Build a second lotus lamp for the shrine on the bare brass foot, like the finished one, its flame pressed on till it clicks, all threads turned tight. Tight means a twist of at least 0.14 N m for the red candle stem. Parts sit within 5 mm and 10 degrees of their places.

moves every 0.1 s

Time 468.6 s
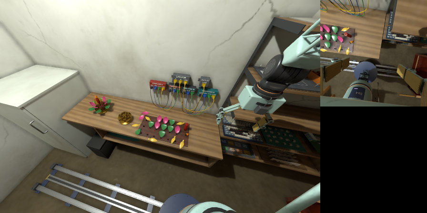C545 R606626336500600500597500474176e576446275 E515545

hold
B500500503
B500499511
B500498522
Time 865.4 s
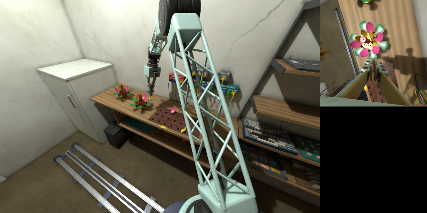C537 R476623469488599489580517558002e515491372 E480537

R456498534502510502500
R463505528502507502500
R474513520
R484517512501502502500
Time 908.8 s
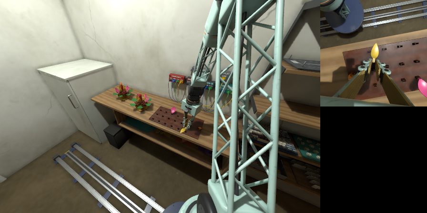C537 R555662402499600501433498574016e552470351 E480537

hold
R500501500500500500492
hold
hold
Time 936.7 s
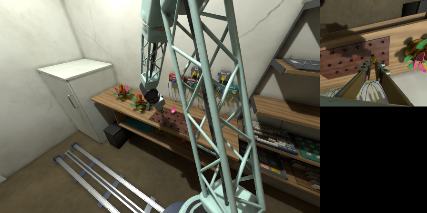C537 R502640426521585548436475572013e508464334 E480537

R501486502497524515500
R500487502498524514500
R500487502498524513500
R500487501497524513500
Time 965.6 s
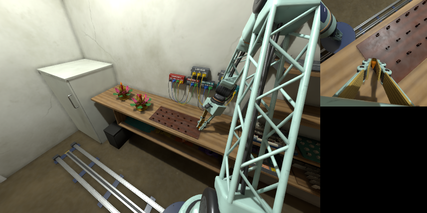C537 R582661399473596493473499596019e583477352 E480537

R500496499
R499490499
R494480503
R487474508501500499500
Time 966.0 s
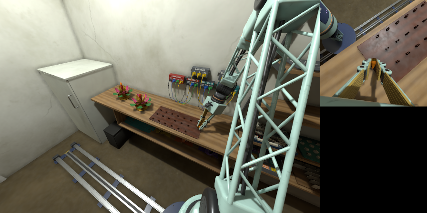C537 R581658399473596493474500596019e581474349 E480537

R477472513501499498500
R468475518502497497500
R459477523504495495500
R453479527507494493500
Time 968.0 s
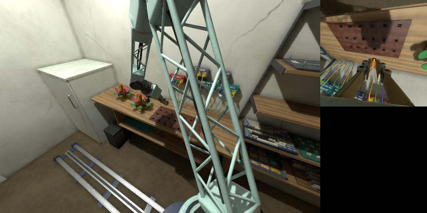C537 R510627438558571540428521566019e496473342 E480537

R454489524511497471500
R455489524512499473500
R456489524514501476500
R455488525518503480500
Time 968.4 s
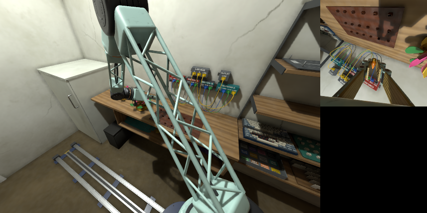C537 R491622448577541549437535569019e470493351 E480537

R454489526521504484500
R452488528524504488500
R451487529525503492500
R451487529524501495500
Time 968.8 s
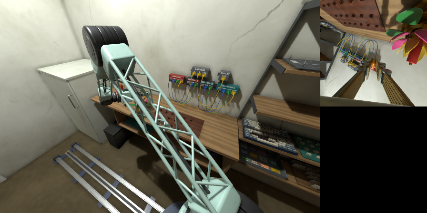C537 R470616459585514550448521583019e451516359 E480537

R453489528521500497500
R458494525516499498500
R467501522510498499500
R477510516505497499500
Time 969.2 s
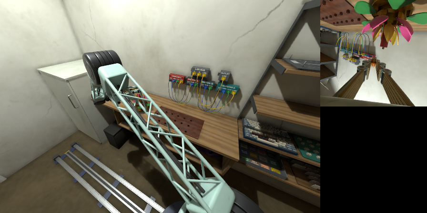C537 R452613469587502550450502587019e442534363 E480537

R486517510502497499500
R494518505501498499500
R500515502
R502509500
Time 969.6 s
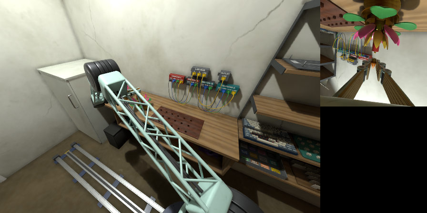C537 R448619472585499552448500585019e438542365 E480537

R502506500
hold
hold
hold
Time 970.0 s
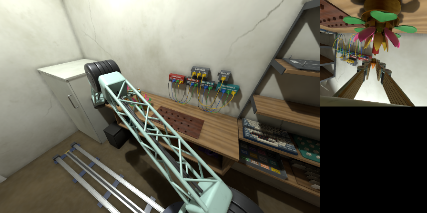C537 R448621472585500552448501585019e438543365 E480537

hold
hold
R500501500
R499503500499500499500
hold
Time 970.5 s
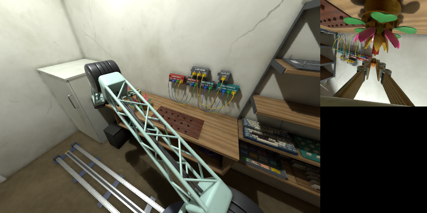C537 R448621472585500552448502585019e438543365 E480537

R499503500
hold
R500502500
R500502500
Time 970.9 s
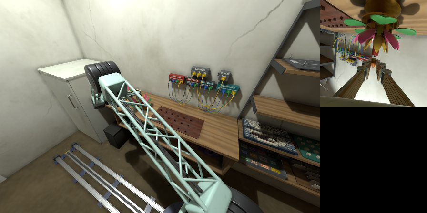C537 R448622472585499552448502585019e438544366 E480537

R500503500
hold
R500502500
R500502500
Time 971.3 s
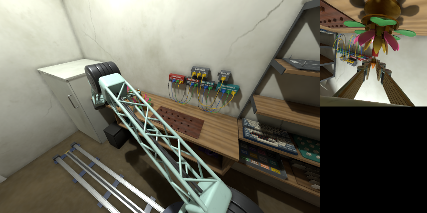C537 R448623472585499552448502585019e438544366 E480537

R500503500
R500502500
R500502500
R500502500
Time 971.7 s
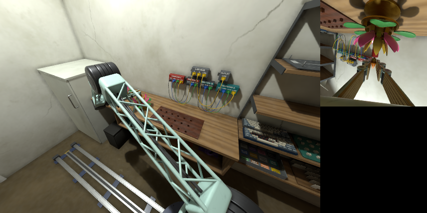C537 R448624472585499552448502585019e438545366 E480537

R500503500
hold
R500502500
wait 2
R500503500
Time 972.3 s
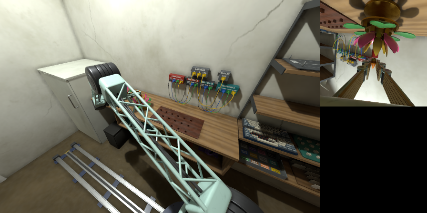C537 R448624472585499552448502585019e437546366 E480537

R500506500
R500508500
R500508500
R500508500
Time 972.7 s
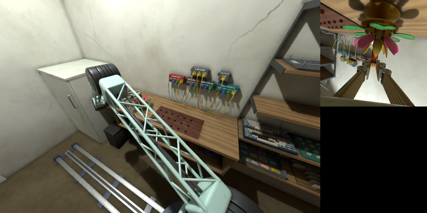C537 R448626472585499552448502585019e437547366 E480537

R500507500
R500509500
R500510500
R500511500
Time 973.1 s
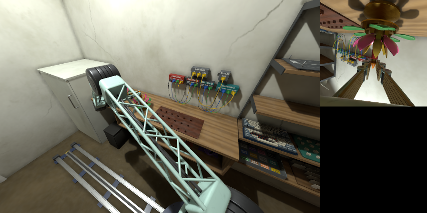C536 R448626472585498552448502585019e437548367 E480537

R500511500
hold
hold
R500501500499500501500
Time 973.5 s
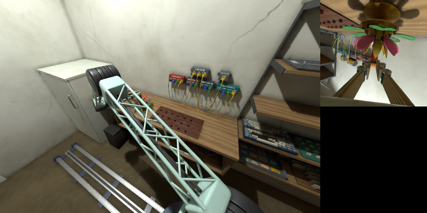C536 R448626473585497552448502585019e437548367 E480537

R500501500498500502516
hold
hold
hold
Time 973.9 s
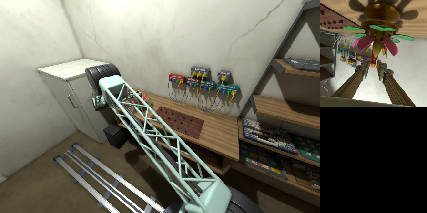C537 R448626472585499552448502585035e437547366 E480537

hold
R500499500
hold
hold
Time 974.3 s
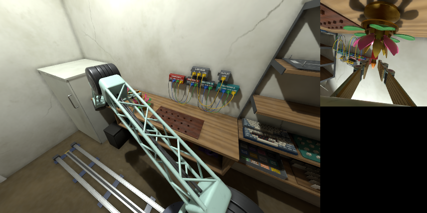C537 R448626472585499552448502585036e437547366 E480537

hold
R500494500
R500487500
R500478500
R499475500499500501500
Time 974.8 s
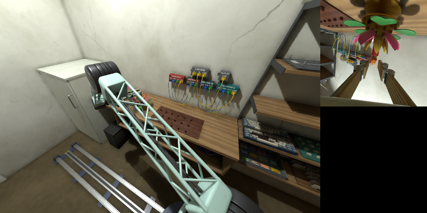C537 R448621472585499552448502585036e438543365 E480537

R498474499496500505500
R497476498491500509540
R497475497486500517540
R497476498483500523540
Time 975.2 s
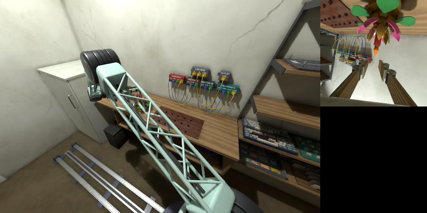C537 R447611471584515551447505585049e443528360 E480537

R498475498482501529540
R498477499481501532540
R499477499482501534540
R499477500482501534533
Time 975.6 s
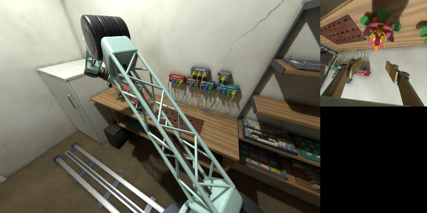C537 R446602471570558541447504584106e459505355 E480537

R499477500483501532500
R499478500485501529500
R498480499488501522500
R498484499492500514500
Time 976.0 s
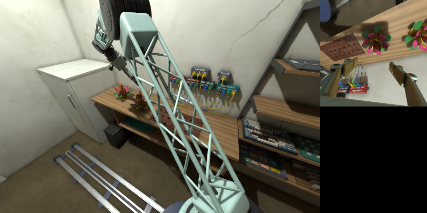C537 R445592470543587526447501585124e475492355 E480537

R498495500496500507500
R500504499
R500509500
R500506500
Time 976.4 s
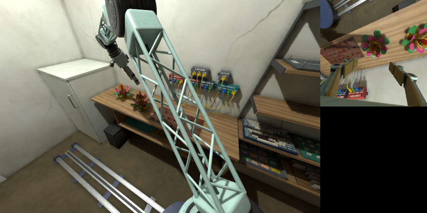C537 R445592470537590523447501585125e478491355 E480537

hold
hold
hold
hold
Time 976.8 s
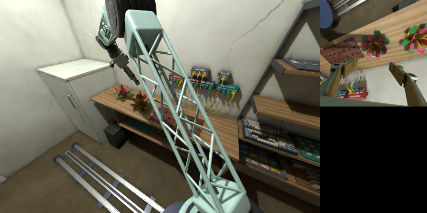C537 R445592470537590523447501585125e478491355 E480537

hold
hold
hold
hold
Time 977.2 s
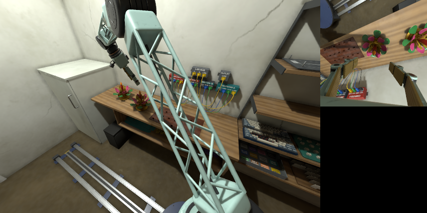C537 R445592470537590523447501585124e478491355 E480537

done
